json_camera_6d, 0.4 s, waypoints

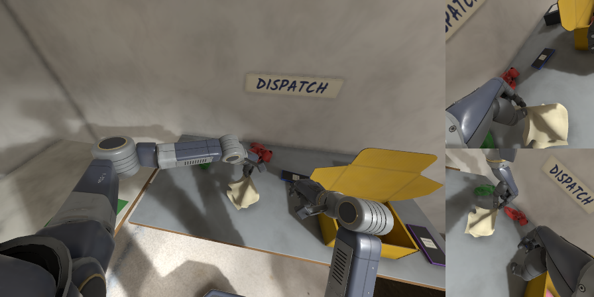R 248 181 555, -5 64 77, -10 -77 63, 21, tips 15 22 124, 15 72 125, 6 43 74, -10 40 66, -21 39 60. L 109 103 679, 1 75 66, -65 51 -56, 0, tips 15 -34 124, 19 -48 125, 6 -45 62, -10 -43 56, -22 -42 51. Base. Head 10 42. Camera 685, 0 -74 -67
{"right": {"position": [0.248, 0.181, 0.555], "rotation": [-0.994, 0.046, -0.098, -0.098, -0.768, 0.633], "gripper": 0.021, "thumb": [0.015, 0.022, 0.124], "index": [0.015, 0.072, 0.125], "middle": [0.006, 0.043, 0.074], "ring": [-0.010, 0.040, 0.066], "little": [-0.021, 0.039, 0.060]}, "left": {"position": [0.109, 0.103, 0.679], "rotation": [0.757, 0.426, -0.496, -0.654, 0.508, -0.561], "gripper": 0.000, "thumb": [0.015, -0.034, 0.124], "index": [0.019, -0.048, 0.125], "middle": [0.006, -0.045, 0.062], "ring": [-0.010, -0.043, 0.056], "little": [-0.022, -0.042, 0.051]}, "base": [0.000, 0.000, 0.000], "head": [0.175, 0.735]}

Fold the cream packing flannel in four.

{"right": {"position": [0.263, 0.194, 0.540], "rotation": [-0.999, 0.017, -0.027, -0.030, -0.791, 0.610], "gripper": 0.021, "thumb": [0.015, 0.022, 0.124], "index": [0.015, 0.072, 0.126], "middle": [0.006, 0.044, 0.073], "ring": [-0.010, 0.040, 0.065], "little": [-0.021, 0.039, 0.059]}, "left": {"position": [0.136, 0.107, 0.690], "rotation": [0.700, 0.479, -0.529, -0.714, 0.472, -0.517], "gripper": 0.000, "thumb": [0.016, -0.046, 0.121], "index": [0.019, -0.038, 0.121], "middle": [0.006, -0.045, 0.062], "ring": [-0.011, -0.043, 0.056], "little": [-0.021, -0.042, 0.051]}, "base": [0.000, 0.000, 0.000], "head": [0.175, 0.735]}
